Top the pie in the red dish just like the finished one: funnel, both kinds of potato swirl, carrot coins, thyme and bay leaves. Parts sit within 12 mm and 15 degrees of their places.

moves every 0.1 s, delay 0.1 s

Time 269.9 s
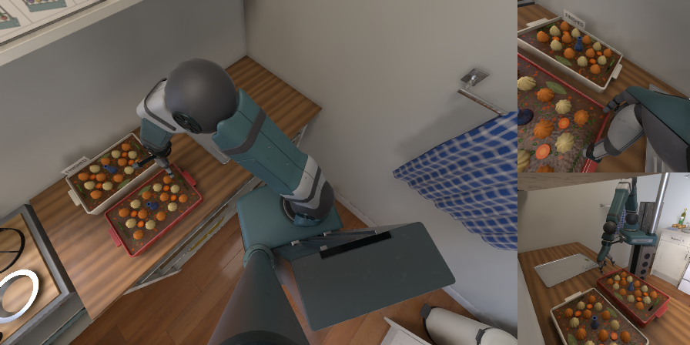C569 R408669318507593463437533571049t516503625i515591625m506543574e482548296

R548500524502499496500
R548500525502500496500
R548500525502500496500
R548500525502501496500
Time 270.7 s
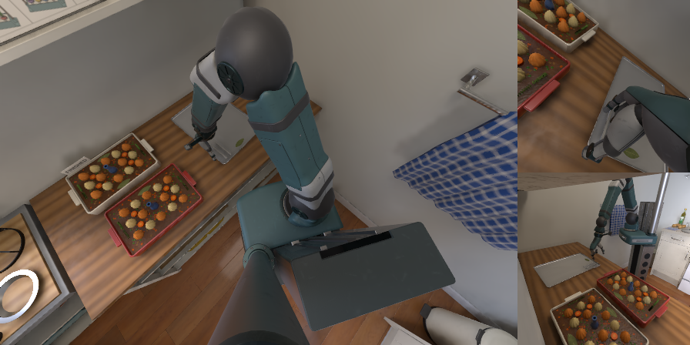C569 R449669338516594468441535573050t515502625i515591625m506543574e500539303

R550500525501503496500
R549503525501504496500
R546506524500504497500
R536515519500503497500
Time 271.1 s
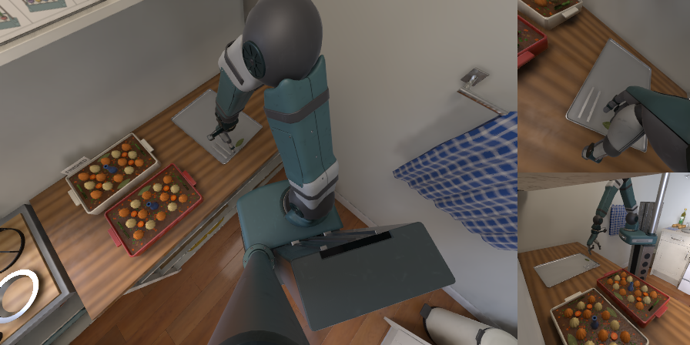C569 R469670348519593469447536577050t515502625i515591625m506543574e509537307

R525522513500502498500
R513522508
R505517504
R502510501
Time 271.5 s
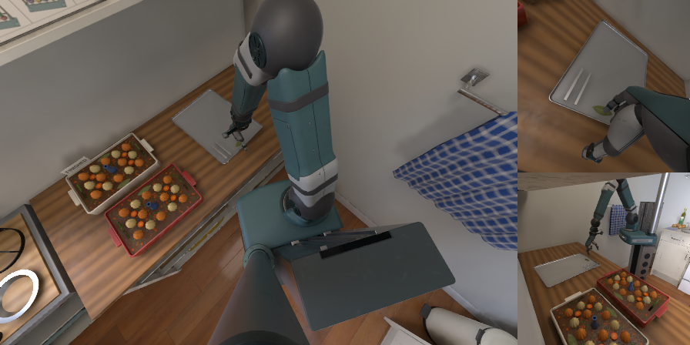C569 R480677353520592467451538578050t515502625i515591625m506543574e510540314

hold
hold
hold
hold
R502507498
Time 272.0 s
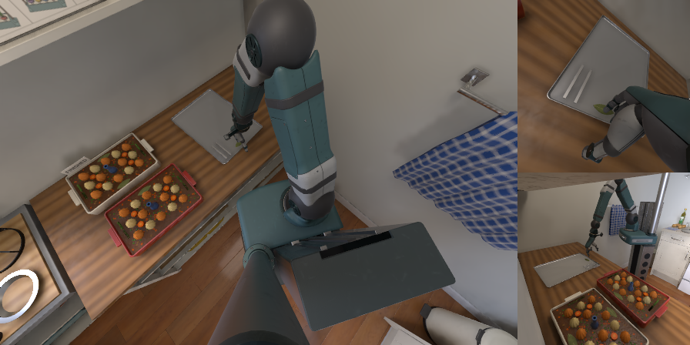C569 R480680354520593468451538578050t515502625i515591625m506543574e509542316

R503515495
R503517495
R501515497
R501513499
